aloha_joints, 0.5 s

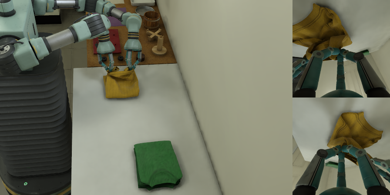R joints 101 -20 -123 77 -107 100 -120, 446 71 897, 12 -43 -90, 99 2 12, 2, tips 0 -8 148, 8 4 147, -9 6 148. L joints 76 30 -83 74 -93 78 14, 570 61 906, -8 -60 -80, 100 -3 -8, 2, tips 0 4 147, 11 -7 144, -8 -7 148. Torso joints 376. Base. Camera 387 -1233 1995, 15 69 -71, 99 -14 6
[1.319, 0.515, -1.441, 1.289, -1.617, 1.365, 0.239, 0.02, 0.000, 0.004, 0.147, 0.011, -0.007, 0.144, -0.008, -0.007, 0.148, 1.770, -0.346, -2.149, 1.342, -1.871, 1.739, -2.099, 0.02, 0.000, -0.008, 0.148, 0.008, 0.004, 0.147, -0.009, 0.006, 0.148, 0.376, 0.000, 0.000, 0.000]

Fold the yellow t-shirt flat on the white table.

[1.310, 0.514, -1.435, 1.288, -1.625, 1.363, 0.239, 0.05, 0.000, -0.014, 0.136, -0.004, 0.003, 0.134, 0.015, 0.008, 0.131, 1.761, -0.345, -2.150, 1.340, -1.880, 1.737, -2.096, 0.10, 0.000, 0.011, 0.136, -0.014, -0.008, 0.131, 0.016, -0.009, 0.131, 0.380, 0.000, 0.000, 0.001]
